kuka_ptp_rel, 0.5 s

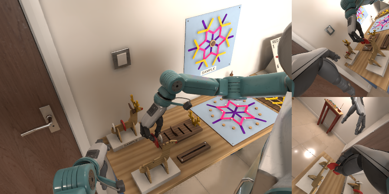R joints 57 19 -52 98 59 -81 -6, 468 -20 239, -3 -6 -100, 42 91 -7, 2, tips 15 39 124, 22 56 126, 4 56 125. L joints 81 65 -85 111 87 -34 -6, 496 197 287, 17 -19 -97, -63 74 -26, 96, tips 15 12 123, 21 -106 124, 4 -106 125. Torso joints 384. Base. Camera 131 407 833, 52 -61 -60, -80 -60 -7

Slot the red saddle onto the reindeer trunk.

R: PTP_REL {A1 -5.59, A2 -1.93, A3 -3.31, A4 -5.18, A5 -4.95, A6 8.19, A7 -2.97}
R: GRIP(0.0)
L: PTP_REL {A1 -0.03, A2 0.05, A3 0.01, A4 -0.01, A5 0.09, A6 0.03, A7 -0.11}
